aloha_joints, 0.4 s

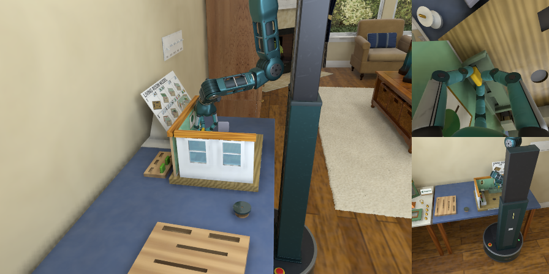R joints -34 -19 106 -49 -90 -86, 286 11 93, 8 -14 -99, -52 84 -16, 25, tips 0 -25 153, 9 5 147, -23 13 152. Torso joints 838. Base. Camera -2 1139 631, 22 -87 -44, -97 -22 -5
[-0.601, -0.328, 1.845, -0.861, -1.578, -1.501, 0.17, 0.000, -0.025, 0.153, 0.009, 0.005, 0.147, -0.023, 0.013, 0.152, 0.838, 0.000, 0.000, 0.000]

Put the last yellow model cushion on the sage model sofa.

[-0.578, -0.335, 1.846, -0.846, -1.549, -1.504, 0.07, 0.000, -0.013, 0.148, 0.009, 0.005, 0.147, -0.008, 0.007, 0.146, 0.838, 0.000, 0.000, 0.000]
